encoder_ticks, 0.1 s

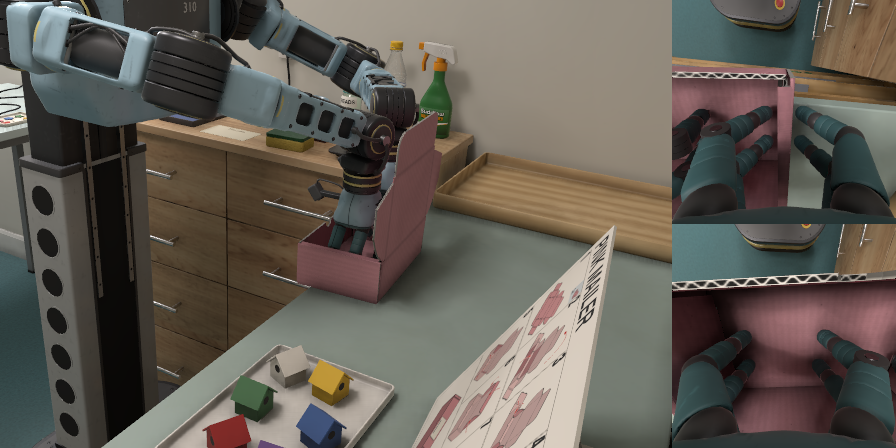R joints 86 4 -110 75 92 -69 -21, 460 35 817, 1 0 -100, -5 100 0, 67, tips 19 -41 131, 19 42 131, -19 40 131, -19 -42 131. L joints 53 45 -68 106 64 -92 -28, 439 174 830, 0 0 -100, -10 99 0, 23, tips 19 19 131, 19 -20 131, -19 -20 131, -19 20 131. Torso joints 682. Base. Camera 903 -867 1313, -44 81 -39, 87 49 5
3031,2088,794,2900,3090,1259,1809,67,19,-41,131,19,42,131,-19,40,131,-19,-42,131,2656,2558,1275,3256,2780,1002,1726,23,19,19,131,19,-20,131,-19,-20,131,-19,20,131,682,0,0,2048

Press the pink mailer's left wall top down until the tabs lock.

3019,2079,782,2886,3080,1267,1809,53,19,-40,132,19,35,132,-19,45,131,-19,-42,131,2692,2562,1304,3279,2821,950,1734,23,19,20,131,19,-20,131,-19,-20,131,-19,20,131,681,0,0,2048
